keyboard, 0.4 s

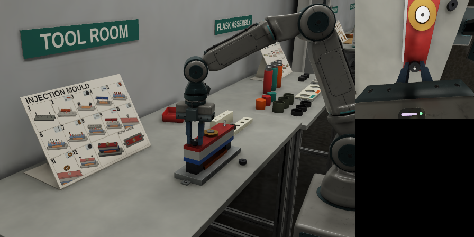R 53 441 1087, 0 100 -1, 94 -1 -34, 25. Base. Camera 566, 0 32 95, 100 0 0

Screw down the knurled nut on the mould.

> e18 l1 x8
